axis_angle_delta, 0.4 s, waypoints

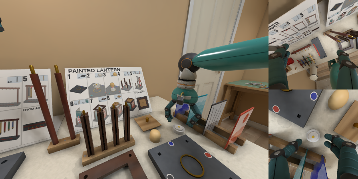R 544 -162 54, -1 0 -100, 50 86 0, 61, tips 0 -40 145, 12 39 147, -12 38 147. L 415 419 376, -1 0 -100, 1 -100 0, 126, tips 0 75 145, 12 -74 147, -12 -74 147. Base. Camera 201 7 292, 95 7 -29, 8 -100 0

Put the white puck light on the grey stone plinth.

right position: -0.2 0.0 -3.1; rotation: 0.09 -0.90 -0.42 0.1; gripper: 5.1; thumb: 0.0 0.3 0.0; index: 0.0 -0.3 0.0; middle: 0.0 -0.3 0.0
left position: 0.0 0.0 0.0; rotation: -0.26 -0.72 -0.64 0.9
base: 0.0 0.0 0.0
